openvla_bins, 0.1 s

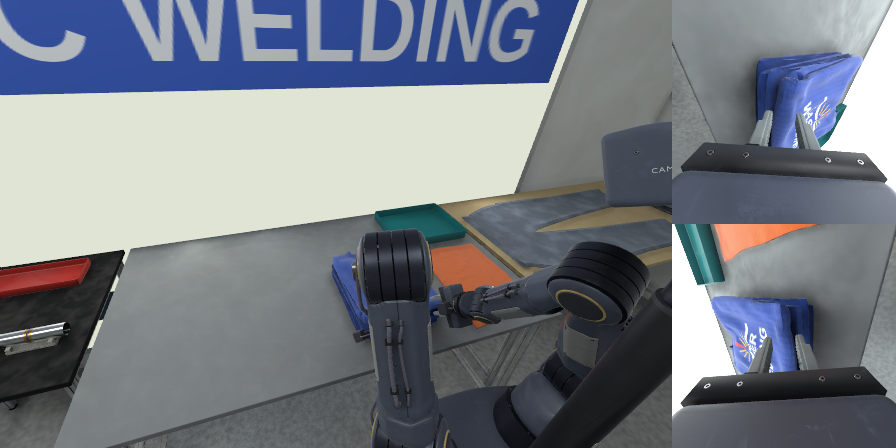R 306 249 939, -24 25 94, 21 96 -20, 33. L 136 275 889, -2 21 98, -21 -96 20, 33. Base. Camera 1614, 3 -84 -54

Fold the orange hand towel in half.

129 128 125 126 129 127 77 130 128 125 128 129 127 77 128 128 128
